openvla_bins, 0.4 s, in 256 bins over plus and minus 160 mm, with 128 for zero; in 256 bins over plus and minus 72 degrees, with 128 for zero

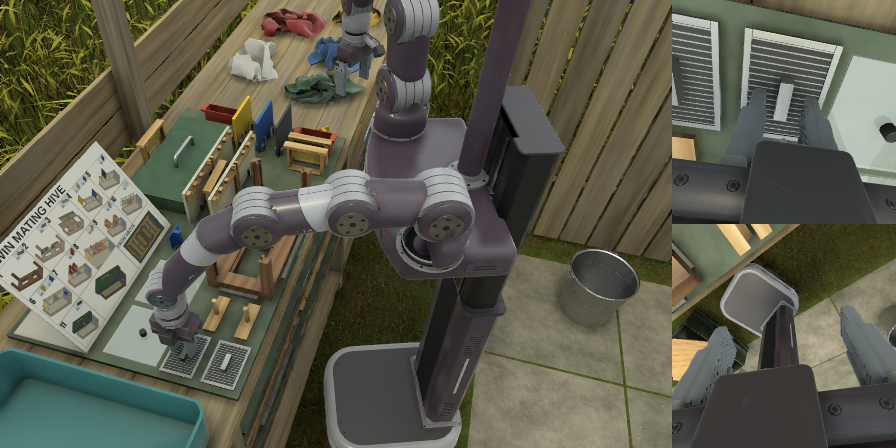R 45 -386 1488, -3 68 73, 62 -57 55, 94. L -345 278 1237, -4 69 73, -96 -22 16, 32. Base. Camera 1151, 3 -68 -73

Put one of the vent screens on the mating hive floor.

128 128 128 128 128 128 255 128 137 137 128 128 128 86 128 128 128
